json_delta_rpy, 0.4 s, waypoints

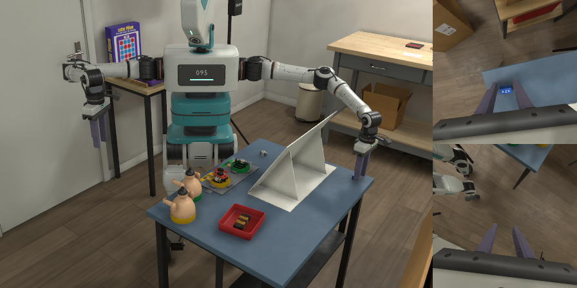R 409 -401 194, 0 0 -100, 94 -33 1, 43. L 420 657 24, 0 0 -100, 69 -72 0, 43. Base. Camera 1908 -66 979, -88 7 -47, 7 100 2

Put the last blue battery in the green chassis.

{"right": {"position": {"x": 0.0, "y": 0.1, "z": 0.0}}, "left": {"position": {"x": -0.4, "y": 0.2, "z": -0.2}, "rotation": {"roll": 0.0, "pitch": 0.0, "yaw": 0.1}, "grip": 0.19}, "base": {"forward": -0.1, "left": 0.0, "turn_left": 0.0}}
